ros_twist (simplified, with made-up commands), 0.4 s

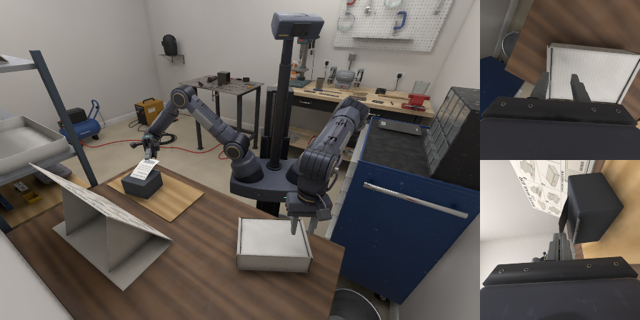R 194 -600 117, 95 30 -7, -7 -2 -100, 0. L 553 37 137, 4 0 -100, 5 -100 0, 40. Base. Camera 986 -113 640, -84 -7 -53, -9 100 1

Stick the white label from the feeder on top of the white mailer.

right_twist: {linear: {x: 0.069, y: 0.113, z: 0.073}, angular: {x: 0.00, y: 0.03, z: 0.08}}
right_gripper: {position: 0.000}
left_twist: {linear: {x: 0.000, y: 0.000, z: 0.000}, angular: {x: 0.00, y: 0.00, z: 0.00}}
left_gripper: {position: 0.040}
cmd_vel: {linear: {x: 0.000, y: 0.000}, angular: {z: 0.000}}
